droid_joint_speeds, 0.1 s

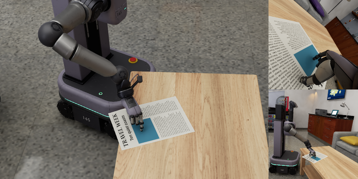R joints 163 76 -16 118 37 46 -86, 427 -381 442, 2 -1 -100, 85 -52 2, 43, tips 14 2 104, 13 79 105, 5 36 63, -8 34 56. Torso joints 365. Camera 1109 -1379 1699, -42 61 -67, 85 53 -5

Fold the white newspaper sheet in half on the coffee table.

[-0.11, 0.19, 0.21, 0.05, -0.06, 0.49, 0.26, 0.47, 0.000, 0.000, 0.000, 0.000, 0.000, 0.000, 0.000, 0.000, 0.000, 0.000, 0.000, 0.000, 0.000]
